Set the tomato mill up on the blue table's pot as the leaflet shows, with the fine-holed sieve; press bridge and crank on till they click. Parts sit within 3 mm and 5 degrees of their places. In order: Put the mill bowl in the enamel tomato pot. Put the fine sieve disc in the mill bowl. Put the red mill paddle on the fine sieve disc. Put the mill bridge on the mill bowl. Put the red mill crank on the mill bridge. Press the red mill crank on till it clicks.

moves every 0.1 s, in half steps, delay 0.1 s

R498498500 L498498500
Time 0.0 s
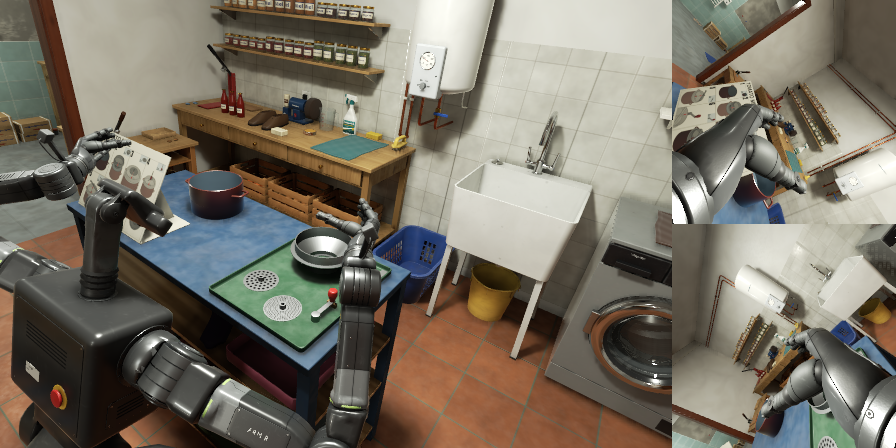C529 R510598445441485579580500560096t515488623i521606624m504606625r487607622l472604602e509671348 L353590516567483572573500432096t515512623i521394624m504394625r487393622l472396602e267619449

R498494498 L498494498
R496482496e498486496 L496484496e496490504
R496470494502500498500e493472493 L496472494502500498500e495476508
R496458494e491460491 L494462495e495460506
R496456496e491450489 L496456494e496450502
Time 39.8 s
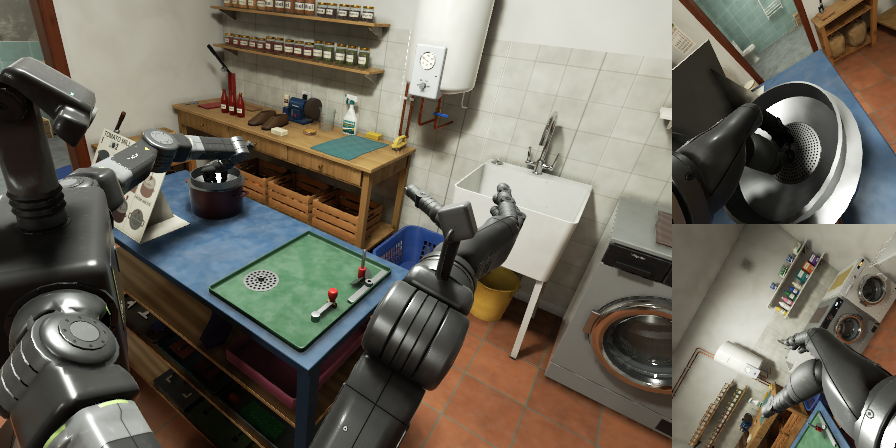C529 R540547360490485598599500510096t515488623i521606624m504606625r487607622l472604602e481615276 L398658593494599513590511459008t515467624i524445625m506444625r490457556l478458551e381596512

L498508498
hold
hold
L500498498t502490497i498506498m500504498
Lt500501500i500501500m500501500
Li500499500m500499500
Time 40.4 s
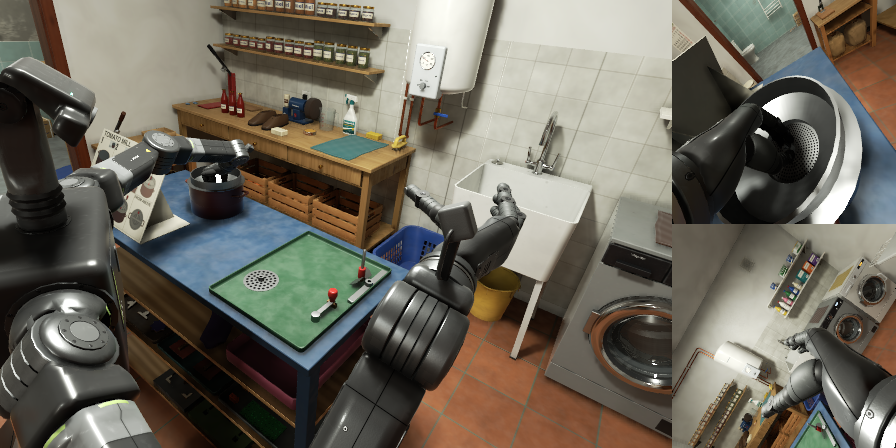C529 R540547360490485598599499510096t515488623i521606624m504606625r487607622l472604602e481615276 L398660593494599513590511458009t515467624i524444626m506443625r490457556l478458551e381597512

Lt500501500i500499500m500498500
Lt500501500i500498500m500498500
Lt500502500i500498500m500497500
Lt500506500i500491499m500493500r500502503l501502502
Li500493499r500503504l500501502
Lt501506500r500502506l501502505
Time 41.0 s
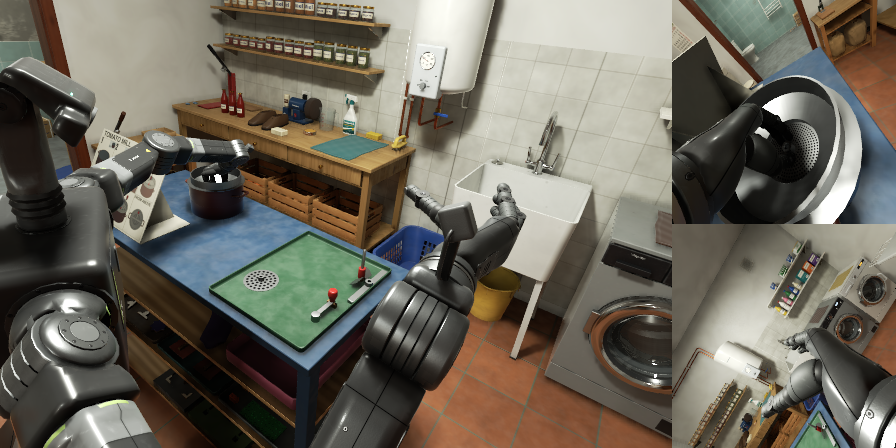C529 R540547360490485598599500510096t515488623i521606624m504606625r487607622l472604602e481615276 L398660593494599513590511458020t515472624i524437625m506437625r490458558l478459552e381597512

Lr500500504l500500504
Lr500500503l500501503
Lr500500502l500500502
Lt500501501r500500502
Lr500500502l501500502
Lt500500501r500500502
L500488500t500509500i500492500m500492500
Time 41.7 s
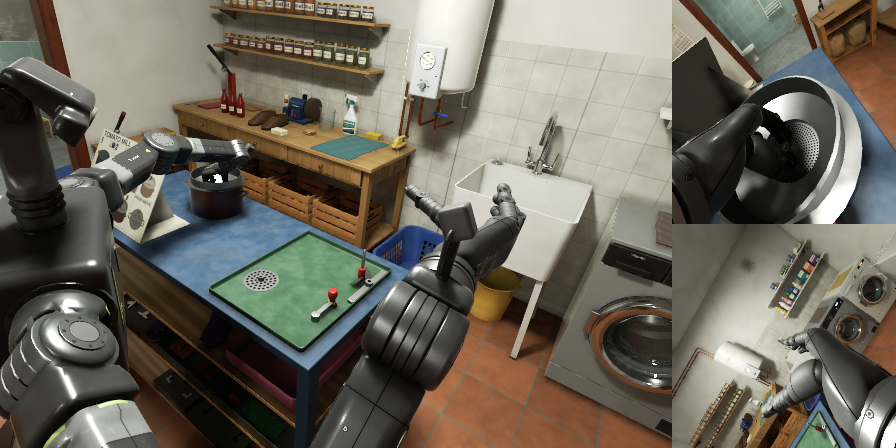C529 R540547360490485598599499510096t515488623i521606624m504606625r487607622l472604602e481615276 L398660593494599513590511458026t515475624i524434625m506434625r490460565l478461558e381597512

L500468500t500511500
L502444496502502500500t500506499
L505424490506502498500t500498500
L516414481514504497500
L531416467522508494500
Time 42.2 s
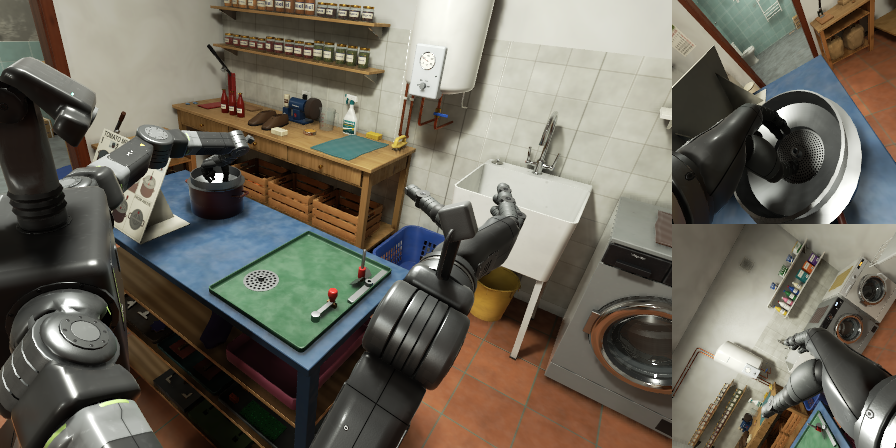C529 R540547360490485598599500510096t515488623i521606624m504606625r487607622l472604602e481615276 L399649593495599515590511458042t515483624i524426625m506427625r490460566l479461559e377592512

L543426458529510492500
L546440454531510489500
L550456452531512487500
L556466447533512487500
L558474447531512487500
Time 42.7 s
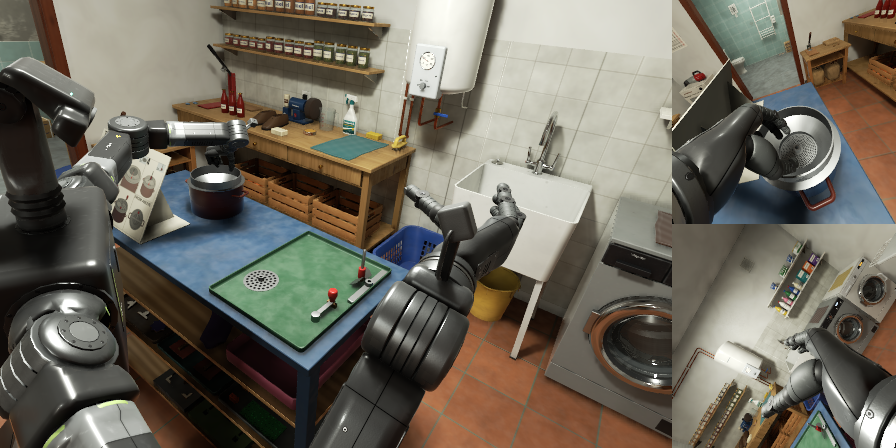C529 R540547360490485598599499510096t515488623i521606624m504606625r487607622l472604602e481615276 L410631583505592540587516453039t515480625i524426625m506426625r490460566l479461559e363588511

L562480445531512485500
L562484445529512484500
L564488445529514484500
L568492442527516482500
L571496438524516480500e526494502
